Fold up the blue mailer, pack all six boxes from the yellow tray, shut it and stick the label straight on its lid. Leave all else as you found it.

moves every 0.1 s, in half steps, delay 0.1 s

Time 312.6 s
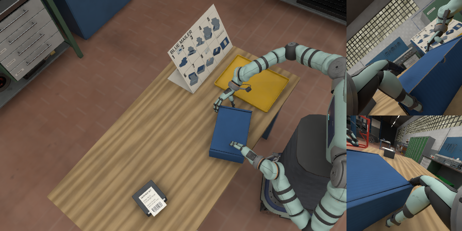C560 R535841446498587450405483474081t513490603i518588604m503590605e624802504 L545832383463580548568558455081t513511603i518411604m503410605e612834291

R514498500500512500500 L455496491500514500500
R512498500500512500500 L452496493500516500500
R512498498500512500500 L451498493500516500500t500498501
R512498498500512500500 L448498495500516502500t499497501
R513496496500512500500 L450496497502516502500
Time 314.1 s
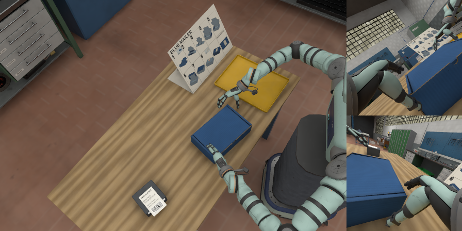C560 R539834446485587453401483500081t513490603i518589604m503590605e632804507 L517826377480580557549559436081t512509603i518411604m503410605e574782280

R504420499 L504428488
R504438499500500500500 L501444492
R504470499 L503474496
L504492501
hold
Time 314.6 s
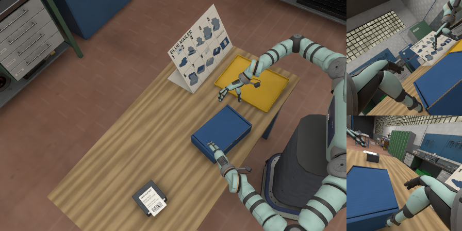C560 R540820446485587453401483500081t513490603i518589604m503590605e629795510 L517813374480580557549558436081t512511603i518411604m503410605e576768277

hold
hold
hold
R502496500 L506496503
hold
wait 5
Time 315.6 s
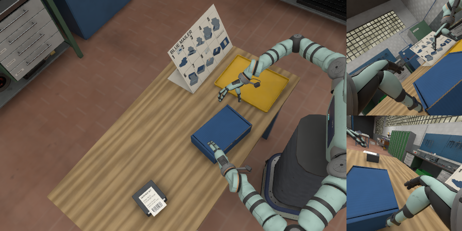C560 R540820446485587453401483500081t513490603i518589604m503590605e629795510 L518813374481580557549558436081t512511603i518411604m503410605e576768277

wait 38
B500502498
B498510493
B496523485
L503498492 B495535476
B493544469
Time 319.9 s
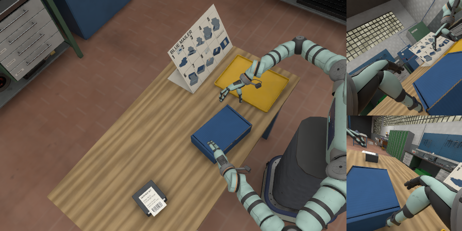C560 R541820445483586453402483503081t513490603i518589604m503590605e632795506 L517813375482580557548558434081t512511603i518411604m503410605e573768274

B492552463
B492558459
B492562457
B491562457
B491559459
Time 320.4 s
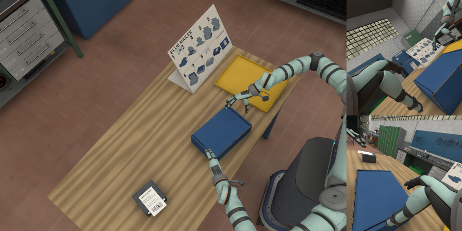C560 R547820430476587456403483519081t513490603i518589604m503590605e646795479 L512813364491580560537558428081t512511603i518411604m503410605e553768259

B492554462
B494546468
B495536475
R503500508 B496525482
B498513491
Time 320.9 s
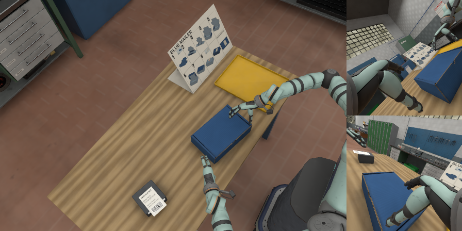C560 R550820417471587460406483530081t513490603i518589604m503590605e655795453 L507813356499579561527559424081t512511603i518411604m503410605e534768247

hold
hold
hold
hold
hold
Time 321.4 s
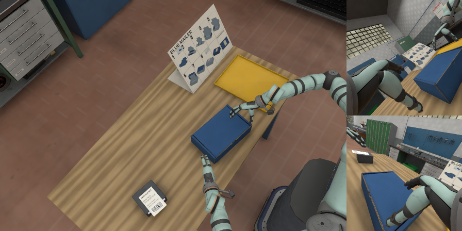C560 R551820418471587460407483531081t513490603i518589604m503590605e656795450 L507813357499580560527558423081t512511603i518411604m503410605e531768246

hold
hold
hold
hold
hold
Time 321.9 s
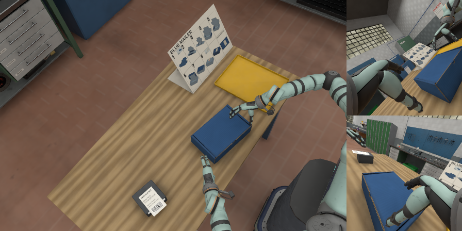C560 R550820417471587460407483531081t513490603i518589604m503590605e656795450 L507813356499580561527558423081t512511603i518411604m503410605e531768245

hold
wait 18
L485498476502494502500t500491502i500503501m500502501
L464500452503488507500t500485501i500508501m500508500
L454502439505486507500t500484501i500511501m500513500
L449504432505484507500t500488500i500511500m500512500
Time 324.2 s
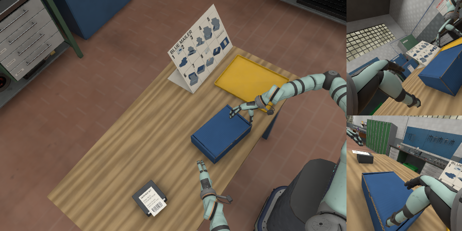C560 R550820417471587460407483531081t513490603i518589604m503590605e656795450 L501814350494579562529560426072t512501605i518417606m503415605e534769242

L444502427505482507500t500488500i500511500m500512500
L440502425505482507500t500493500i500511500m500512500
L436502422505482509500t500494500i500512500m500512500
L436502422505480509500t500496500i500505500m500505500
L438504422505480509500i500505500m500505500
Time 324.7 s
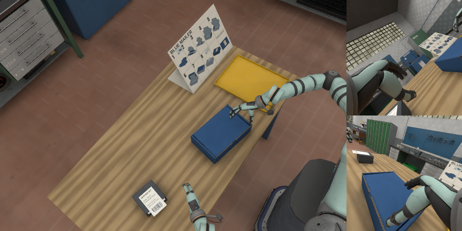C560 R550820417471587460407483531081t513490603i518589604m503590605e656795450 L484815329478574563537566435040t512487604i518434605m503434605e539767233

L440504425505480509500t501496500m500502500
L445504431505480509500t502483497i500512498m500507499
L452506439506480511500t500498500i500503500m500501500e503510496
L459506448506482511500t500503500i500498500
L466508457505484511500
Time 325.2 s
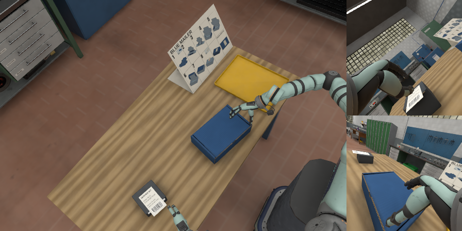C560 R550820417471587460407483531081t513490603i518589604m503590605e656795450 L468817309460568562542573446025t513478604i518442605m503439605e542767229

L478510471506486513500
L488512482508486513500
L490526499512490516500
L488544512516496518500
L485552520520498517500
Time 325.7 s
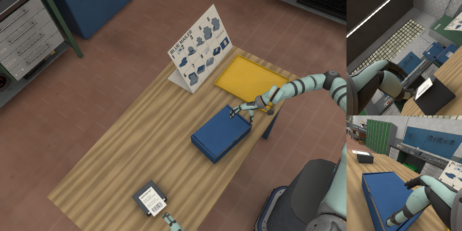C560 R550820417471587460407483531081t513490603i518589604m503590605e656795450 L461822304446556562537583457034t513484604i518437605m503438605e542775230

L485552520520500515500
L492532513513500510500
L501508506503500505500
hold
hold
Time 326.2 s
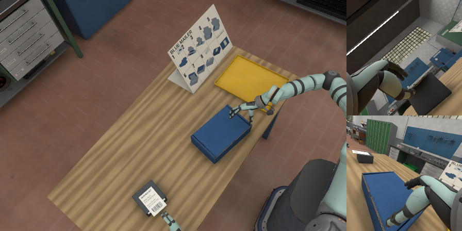C560 R550820417471587460407483531081t513490603i518589604m503590605e656795450 L458832308441544568529590467034t513484604i518437605m503438605e540791238

hold
hold
L500496500
hold
L500496498
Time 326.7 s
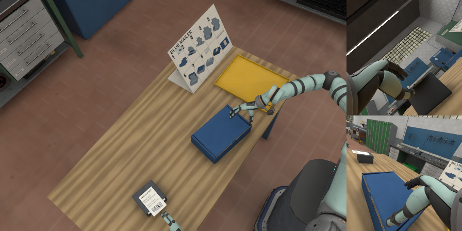C560 R550820417471587460407483531081t513490603i518589604m503590605e656795450 L458831308441544568529590467034t513484604i518437605m503438605e539791238

hold
hold
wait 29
L485504518
L471514534
L473512532
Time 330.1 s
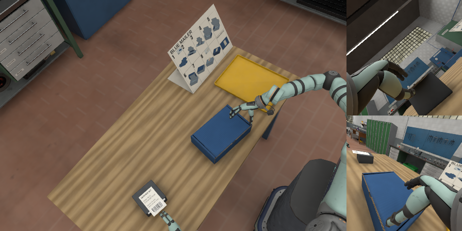C560 R550820417471587460407483531081t513490603i518589604m503590605e656795450 L457832308441544568529590467034t513484604i518437605m503438605e538793240

L480502525
L488498516
L492498511
L497496508
hold
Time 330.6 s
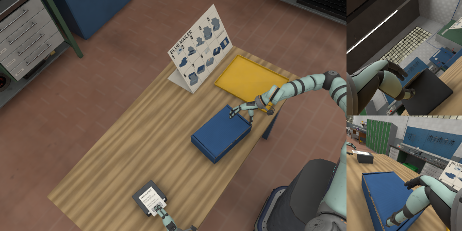C560 R550820417471587460407483531081t513490603i518589604m503590605e656795450 L451834316441544568529590467034t513484604i518437605m503438605e535797249

L502496500
hold
hold
hold
L504496499
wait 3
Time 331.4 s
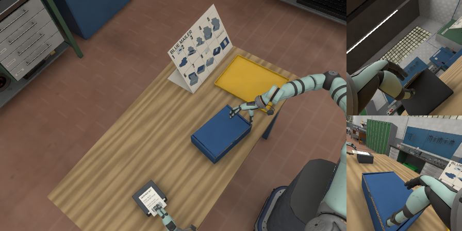C560 R550820417471587460407483531081t513490603i518589604m503590605e656795450 L450834316441544568529590467034t513484604i518437605m503438605e535797249

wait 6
Lt500496500i500505500m500505500
hold
Lt500496500i500505500m500505500
Lt500496500i500505500m500505500
Li500505500m500505500
Lt500497500i500505500m500505500
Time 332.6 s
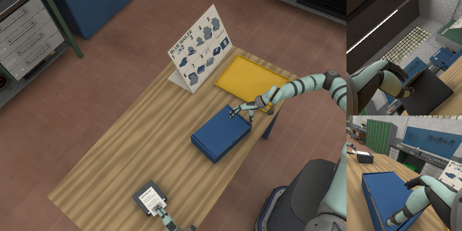C560 R550820417471587460407483531081t513490603i518589604m503590605e656795450 L450834316441544568529590467022t513479604i518444605m503444605e535797249

Lt500497500i500505500m500505500
Lt500496500i500505500m500505500
Li500505500m500505500
Lt499496500i500505500m500505500
Lt499496500i500505500m500505500
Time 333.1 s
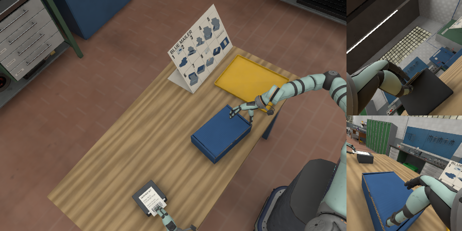C560 R550820417471587460407483531081t513490603i518589604m503590605e656795450 L450834316441544568529590467011t513475604i518451605m503451605e535797249

Lt500496500i500506500m500505500
Lt500496500m500501499
Lt500496500i500501499
Lt500496500i500500499
Lt500496500i500499499
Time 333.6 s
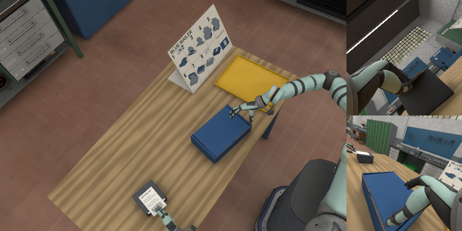C560 R550820417471587460407483531081t513490603i518589604m503590605e656795450 L451834316441544568529590467001t513469604i518456606m503455605e535797249

Lt500498499i500506498
Lt501494498i499509497m501502500
Lt501490496i499511496m501504499
Lt501489496
Lm500502499
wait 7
R496492499502498502500t500503501i500499500m500499499 L504486499
R490488501506498503500t500510502i500493502m500493500 L507474497
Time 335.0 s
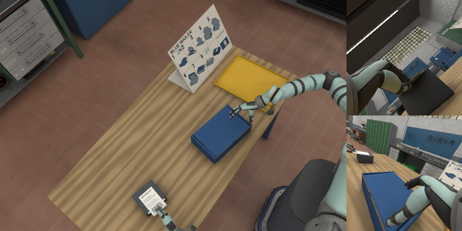C560 R550820417471587460407483531081t513490603i518589604m503590605e656795450 L450834316441544568529590467000t513468604i518458606m504456605e535797249

R488486500506498503500i500489501m500488500 L507464495
R486484498505498505500i500493500m500488500 L507452493
R486484498507496505500t500504500i500496500m500495500 L505434497e497458479
R486486500508496503500t500503500i500496500m500497500 L502420502i499507497m500503498e497450481
R484486502507498505500t500503500 L499420504
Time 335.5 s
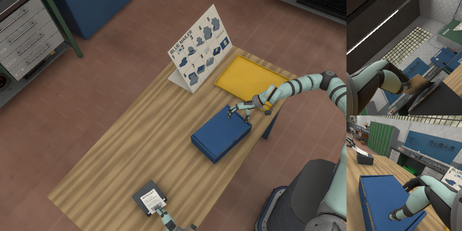C560 R546816417469588465406478527066t513500605i518579605m503577605e652794450 L451821315441544567529590467000t512467604i518460605m504456605e536789243

R482486501507496505500t500504500m500497500 L499432504
R482484501507496505500t500518500i500489500m500492500 L505460509
R482482501507496505500t500503500i500498500m500498500 L508484513
R482484501507496505500t500497500i500502500m500502500 L515496520t503491497i499505498
R482482501507496505500 L524496530502500502500
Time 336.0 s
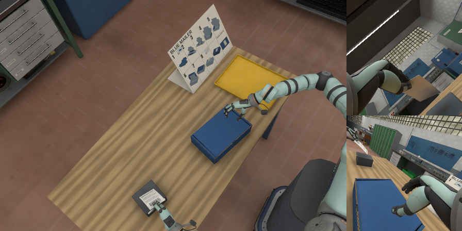C560 R540813418466589470406472522049t513510605i518571606m503572605e647793449 L451810318441544568529590467000t512468604i518461604m504456604e536782240

R482482501509496505500 L531496537
R482482501509498505500 L538498542
R482482501509498505500 L545496549502500500500
R480482501509496505500 L553496554e499518508
R480482501507496505500 L558496561502502502500e496518514
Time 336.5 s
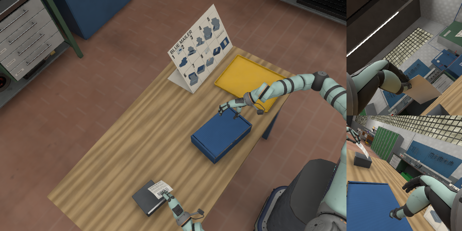C560 R534809419463590476407466516059t513504605i518575606m503576605e642792448 L461810329440543568528590468000t512468604i518461605m504456604e537786239

R480482501507496505500 L561498565502502502500e495526520
R480482501509496507500 L565498568502500502500e495528523
R482484501509496505500 L569496571502500502500e494532527
R482482501509496505500 L570496575502500502500
R482482499509496505500 L572498575502502502500
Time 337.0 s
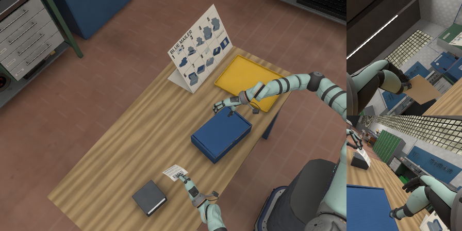C560 R528805419460590481408461510059t513504605i518575606m503576605e636790447 L476810346440541569527591469000t512468604i518461605m504456604e536792244

R482482501507496505500 L574496575502502502500
R482482501507496505500 L576496578502500502500
R482484501509496505500 L577498580502500502500
R482484499507496505500 L576498578502502502500
R484484500507496505500 L572498575502502502500
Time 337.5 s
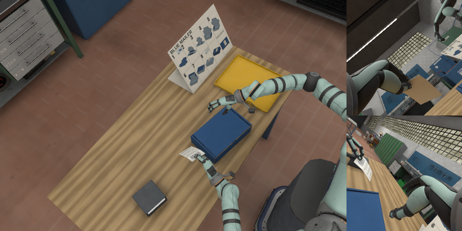C560 R521801420456589487410456502059t513504605i518575606m503576605e631788445 L498810370439538569525592471000t512468604i518461605m504456604e535803258

R484484500507498505500 L572498573502500502500t504490497
R484484500507498505500 L571496571502500502500
R486484500507496505500 L567496566502502502500
R486486500505496505500 L564498564
R486486500505498505500 L560496559502500500500
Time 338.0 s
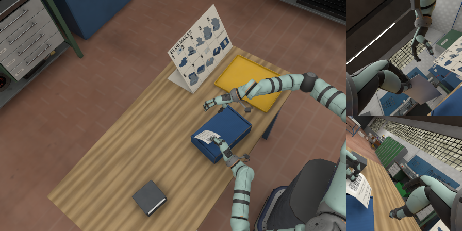C560 R516798420453588491412453496059t513504605i518575606m503576605e627787444 L515811389439536570524593472000t513467604i519460605m504456604e538814277

R488488498506498503500 L553498554502500500500
R490488499506498503500 L548498547502500502500e520510555
R490488499506498503500 L543498541
R492490499504498503500 L536496533502502500500
R496494497 L522496517
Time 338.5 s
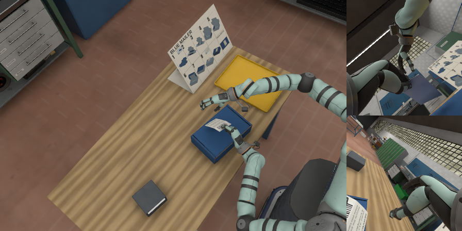C560 R512795421451587494414450491059t513504605i518575606m503576605e624785442 L530811405438535571523594474000t513467604i519460605m504456604e544819294

L508496503
hold
hold
hold
hold
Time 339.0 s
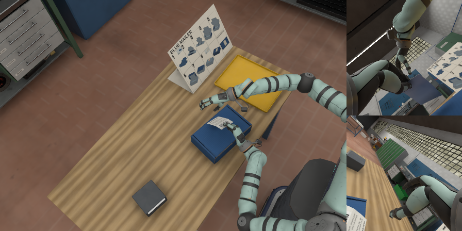C560 R512795421450587494414450491059t513504605i518575606m503576605e623785442 L532811406439534571523594474000t513467604i519460605m504456604e545820296

L498498498
R501496496
hold
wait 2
R505516497 L503504496505496497500
R505534495 L503510494510494489500t504490496m500504498
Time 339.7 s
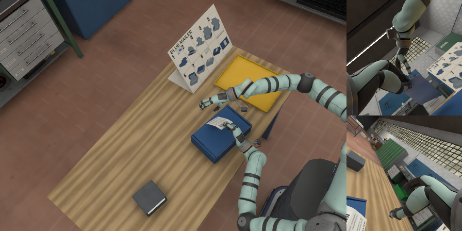C560 R511795420450587494414450491059t513504605i518575606m503576605e623785442 L531811406439534571523594474000t513467604i519460605m504456604e545820296

R505544495 L503514494512494486500
R505546495 L503516496512492486500
R505542495 L503514496510492487500
R503534496 L503510496510494489500
R503518496
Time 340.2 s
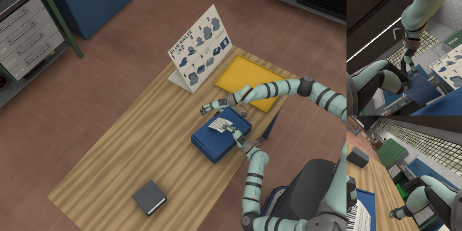C560 R512807420450587494414450491059t513504605i518575606m503576605e625792441 L532815406438535571535593485000t513468604i519460605m503457604e551825298

R503504496
hold
hold
R505520493502494500500 L499504496
R508542489502490500500 L499512492
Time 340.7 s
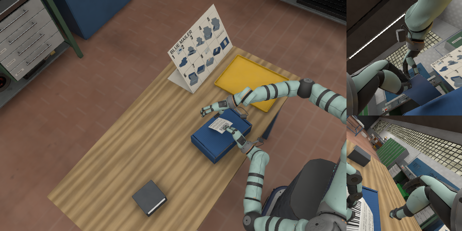C560 R512810419450587494414450491059t513504605i518575606m503576605e625793440 L532816405438534571537592488000t513468604i519460605m503457604e552826298

R507542491 L506520489500502500500
R505530495500498500500 L512526484
R503522494 L512526484
R503520494 L508522489
R503518496 L505516493
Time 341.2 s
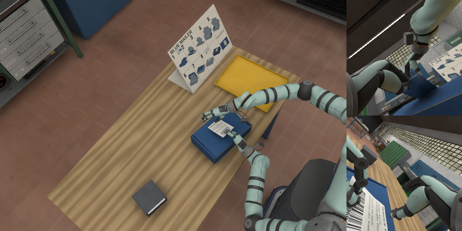C560 R513820418451587493414450487059t513504605i518575606m503576605e627798439 L533823402439534571537592488000t513468604i519460605m503457604e554828295

R503518496 L505510497
R503520496 L502504498
R503520496
R503516496
R502512498
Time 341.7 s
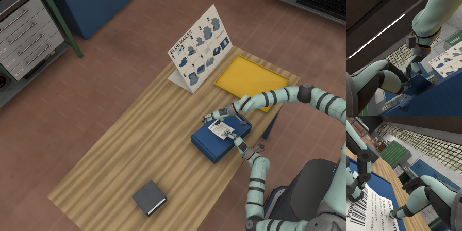C560 R514825417451587492414450487059t513504605i518575606m503576605e627801438 L534826402439534571537592488000t513468604i519460605m503457604e555829294

R502512498500500500500t500498499
Rt500496499
hold
Rt500494500
Rt500493500
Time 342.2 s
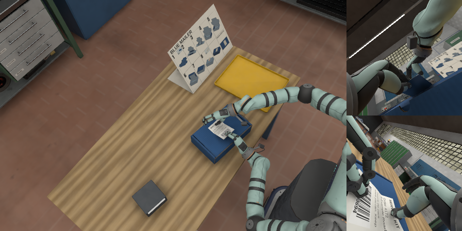C560 R514827417451587492414451487056t513507604i518575606m503576605e627801438 L534826402439534571537592488000t513468604i519460605m503457604e555829295

Rt500492500
Lt503492498i499504499
Rt500491500 L500496498t501497499i500501499m500501499
Rt500490500 L500494498t500501500i500499500m500499500
Lt500501500m500499500
